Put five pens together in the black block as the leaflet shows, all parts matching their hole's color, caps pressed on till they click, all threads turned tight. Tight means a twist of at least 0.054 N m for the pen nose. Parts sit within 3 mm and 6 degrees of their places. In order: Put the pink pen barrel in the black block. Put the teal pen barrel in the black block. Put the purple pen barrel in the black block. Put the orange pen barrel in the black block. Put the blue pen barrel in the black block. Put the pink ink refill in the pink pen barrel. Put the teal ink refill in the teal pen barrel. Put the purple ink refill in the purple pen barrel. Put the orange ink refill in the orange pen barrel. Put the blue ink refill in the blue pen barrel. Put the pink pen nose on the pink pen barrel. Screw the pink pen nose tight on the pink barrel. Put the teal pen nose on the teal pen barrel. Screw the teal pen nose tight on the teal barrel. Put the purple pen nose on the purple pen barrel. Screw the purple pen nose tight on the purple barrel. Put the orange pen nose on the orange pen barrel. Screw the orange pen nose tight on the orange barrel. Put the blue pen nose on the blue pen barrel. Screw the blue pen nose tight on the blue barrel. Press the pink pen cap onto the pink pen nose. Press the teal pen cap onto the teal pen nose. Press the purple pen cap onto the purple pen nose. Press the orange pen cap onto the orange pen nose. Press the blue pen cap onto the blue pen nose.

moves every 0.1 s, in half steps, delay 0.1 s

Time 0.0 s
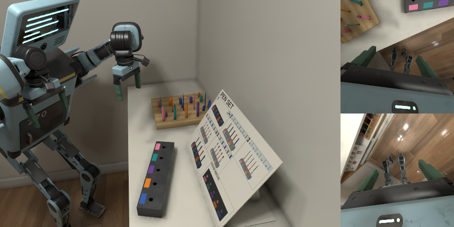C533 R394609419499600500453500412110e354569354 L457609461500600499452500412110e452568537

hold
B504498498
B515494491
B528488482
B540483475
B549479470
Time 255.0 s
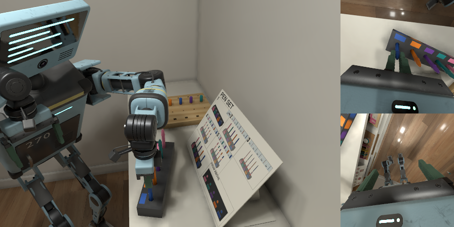C533 R406609373499600500438500421110e357570316 L480641369499600500518501598012e483593447

L500500500499608498500
L500502500500608500500e500500500
L500502500500610500500
L500500500500610500500
L502500499500608500500
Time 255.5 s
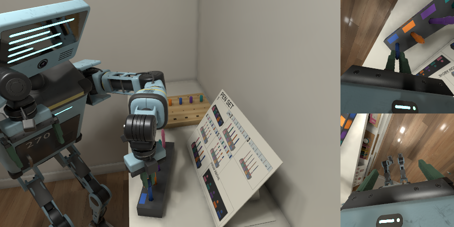C533 R406609373499600500438500421110e357570316 L480641370500600499594500535012e483594447

L502500499500608500500
L500500500500608500500
L500500500498610501500
L500500500498610501500
L500502500500608500500
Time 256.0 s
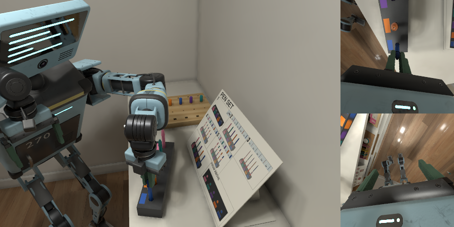C533 R406609373499600500438500421110e357570316 L481641370500600499578500438012e483596447

L499502498500608500500
L499500498500610500500e499498498
L500500500500610500500
L500500500498608501500
L500502500498608501500
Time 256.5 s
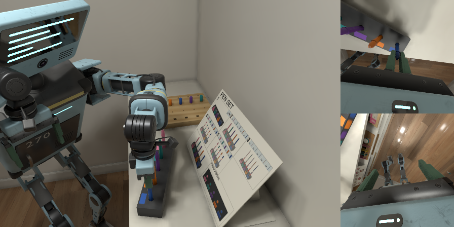C533 R406609373499600500438500421110e357569316 L481641370500600500498500400012e483596446

L500502500500610500500
L499500498500608500500
L499500498500608500500
L500500500500610500500
L500500500500594500510
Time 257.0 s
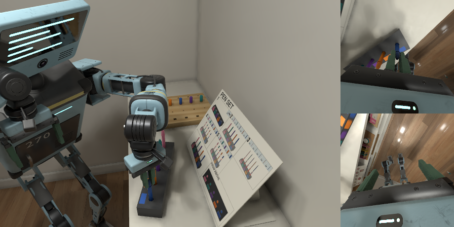C533 R406609373499600500438500421110e356570316 L481641369500600499408500460012e483598446

L500500500500516500507
L500500500500434500500
L500502500500396500500e500494500
L500500500500390500500
R500500500 L500498500500390500500
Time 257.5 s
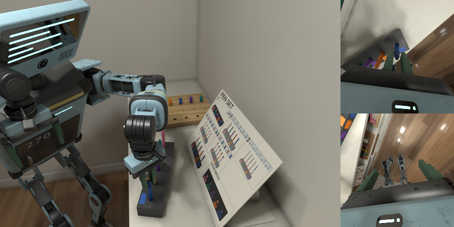C533 R406609372499600500438500422110e357570316 L480642369500600499437500422019e483597446

L500498500500388500500
L500502500500390500500
L500500500500390500500
L500500500500390500500
L500500500500390500500
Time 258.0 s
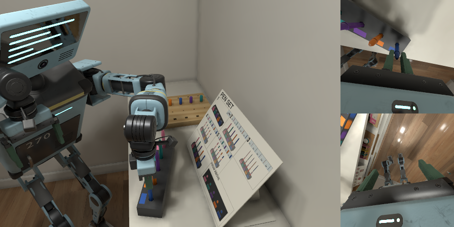C533 R406609373499600500438500421110e357570316 L481641369500600500535500407019e483597446

L500500500500388500500e500490503
L500500500500388500500
L500500500500390500500
L500502500500390500500
L500500500499390498500
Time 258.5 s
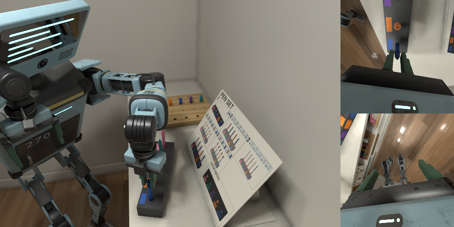C533 R406609373499600500438500421110e357570316 L480641369500600500599500484019e483595446

L500500500500390500500
L500500500500390500500
L500500500500390500500
L500498500500388500500
L501500502500388500500
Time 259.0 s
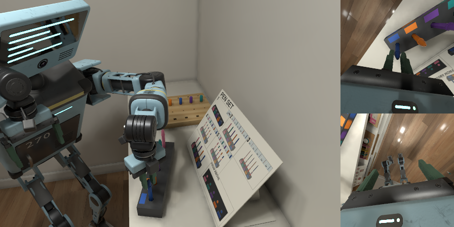C533 R406609373499600500438500421110e357570316 L480641369500600499563501577019e483594447

L500500500502390499500e498486501
L500500500500390500500
L500500500500390500500
L500500500500390500500
L500500500500388500500
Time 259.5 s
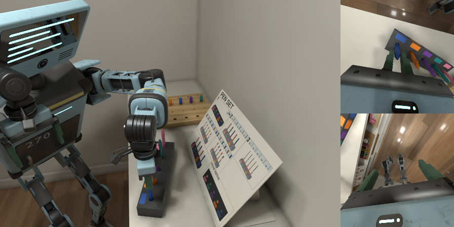C533 R406609373499600500438500421110e357570316 L481641369500600499465501594019e482592447

L500500500500396500500
L500500500500436500500
L500500500500478500500
hold
L500500500501500502481
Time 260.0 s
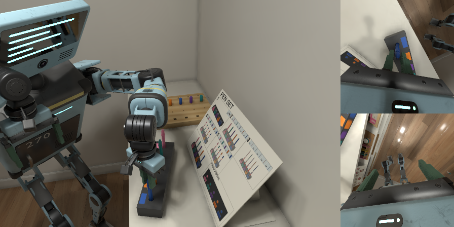C533 R406609373499600500438500421110e357570316 L481641370500600499424501565019e482591447

hold
hold
hold
hold
hold
L500500500500544500500
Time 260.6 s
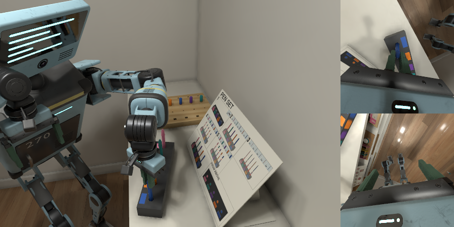C533 R406609373499600500438500421110e357570316 L481641370500600500424500565012e482591447

L500500500500586500500
L500500500500598500500
L500500500500594500500
L500500500500572500500
L500500500500548500500
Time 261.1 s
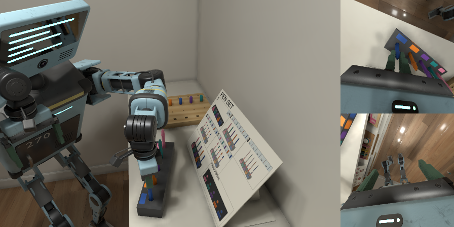C533 R406609373499600500438500421110e357570316 L481641370500600500489500599012e482593447

L500500500500534500500
L500500500500532500500
L500500500500534500500
L500500500500538500500
L500500500500560500500
